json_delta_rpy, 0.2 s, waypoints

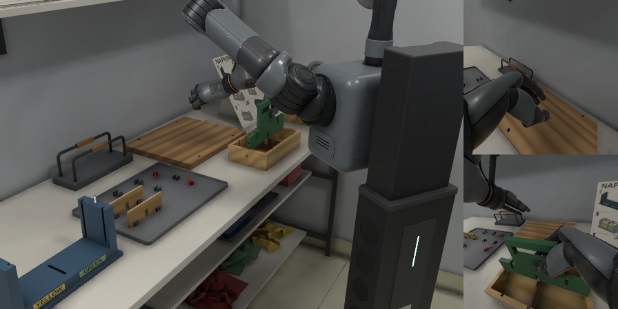R 520 30 148, -35 58 -74, 82 56 6, 6, tips 17 34 124, 24 57 125, 6 57 125, -13 56 121. L 606 242 203, 76 -6 -64, -7 -100 1, 22, tips 17 -28 124, 25 -66 125, 6 -66 125, -14 -66 121. Base. Camera -870 828 708, 82 -39 -41, -42 -91 1

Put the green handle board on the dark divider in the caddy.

{"right": {"position": {"x": 1.2, "y": -0.8, "z": -2.7}, "rotation": {"roll": 0.8, "pitch": 0.7, "yaw": 0.3}, "grip": 0.00, "thumb": {"thumb_x": 3.7, "thumb_y": 27.9, "thumb_z": -12.0}, "index": {"index_x": -1.5, "index_y": -18.5, "index_z": -8.5}, "middle": {"middle_x": 0.0, "middle_y": -5.3, "middle_z": -2.3}, "ring": {"ring_x": 0.0, "ring_y": -3.6, "ring_z": -1.4}}, "left": {"position": {"x": -0.1, "y": 0.1, "z": 0.1}, "thumb": {"thumb_x": 0.1, "thumb_y": -0.3, "thumb_z": 0.0}, "index": {"index_x": 0.4, "index_y": 0.1, "index_z": 0.0}, "ring": {"ring_x": -0.1, "ring_y": 0.7, "ring_z": 0.0}}}
